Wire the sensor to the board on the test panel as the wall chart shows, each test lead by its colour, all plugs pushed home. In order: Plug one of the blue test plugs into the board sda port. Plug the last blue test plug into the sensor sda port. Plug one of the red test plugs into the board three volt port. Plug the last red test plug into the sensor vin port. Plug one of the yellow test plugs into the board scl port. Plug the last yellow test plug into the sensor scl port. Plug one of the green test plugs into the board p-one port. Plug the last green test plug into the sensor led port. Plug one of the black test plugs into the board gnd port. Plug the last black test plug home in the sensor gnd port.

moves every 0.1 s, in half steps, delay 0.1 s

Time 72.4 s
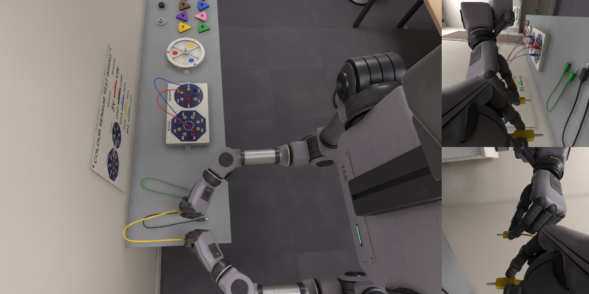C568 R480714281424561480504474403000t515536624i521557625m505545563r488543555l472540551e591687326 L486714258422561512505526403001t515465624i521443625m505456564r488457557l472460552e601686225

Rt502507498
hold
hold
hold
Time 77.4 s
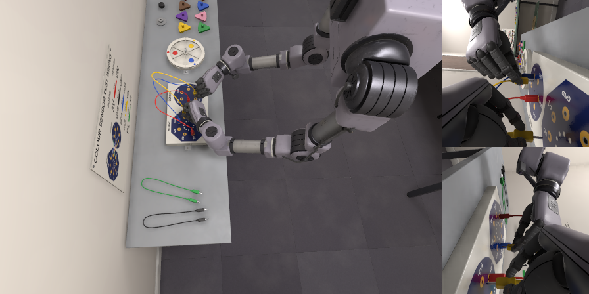C568 R486735409421561495486474404000t515536624i521557625m505545563r488543556l472540551e600688430 L475735384426561527487526404000t514464623i521443625m505456563r488457556l472460551e578688331

hold
Lt502493498m500500501
hold
hold
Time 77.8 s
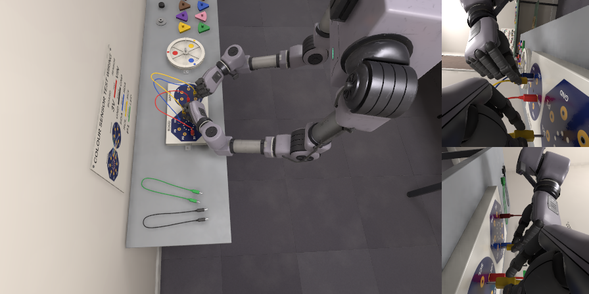C568 R486735409421561496486475404001t515535624i521557625m505545564r488543556l472540552e600688430 L475736384426561527487526404001t515465624i521443626m505456563r488457556l472460551e578688331

R502500499
L499500498
hold
hold
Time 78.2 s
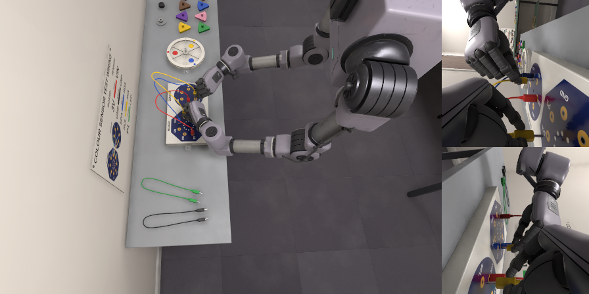C568 R486735409421561496486475404001t515535624i521557625m505545564r488543556l472540552e600688430 L475736384426561527487526404000t515465624i521443626m505456564r488457556l472460551e578688331

hold
R499504498 L499504503
R498508497 L500508504
R498508497 L499510503
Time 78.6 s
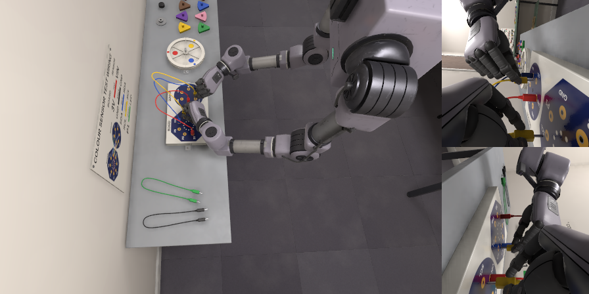C568 R486736408421562496486475404001t515535624i521557625m505545564r488543556l472540552e600688430 L475736384426561527487526404000t515465624i521443626m505456564r488457556l472460551e578688331

R499508498 L500510500
R500508500 L502508499
R501508502 L503506498
L502504499
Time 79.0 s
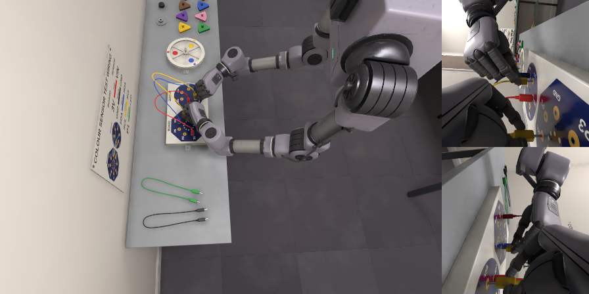C568 R486738408421561496486475404001t515535624i521557625m505545564r488543556l472540552e599688429 L475738384426561527487526404000t515465624i521443626m505456564r488457556l472460551e577688331

hold
R502502499t502510497i499491497 L500502500
Rt502511497i499489496m500500499l500500499
Rt503513496i499487495
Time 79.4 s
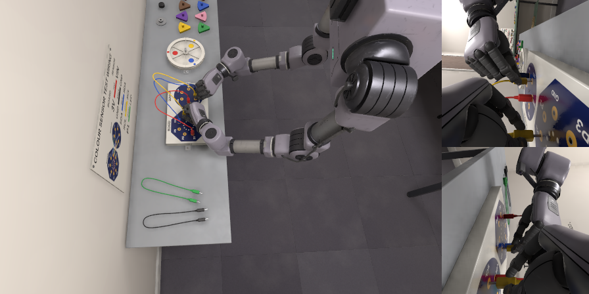C568 R486738408421561496486475404000t514536624i521557625m505545564r488543556l472540552e599688429 L475738384426561527487526404000t515464624i521443626m505456564r488457556l472460551e578688331

Rt504514495i499485494 Lt502492498i499508497m500500499
Rt504516495i499484493 Lt502490497i499510496
R500502500t504520493i498480491 L502502499t503486495i499514494
R499508503497500499500t505527488i498473485 L501508497502500499500t503482493i498518492
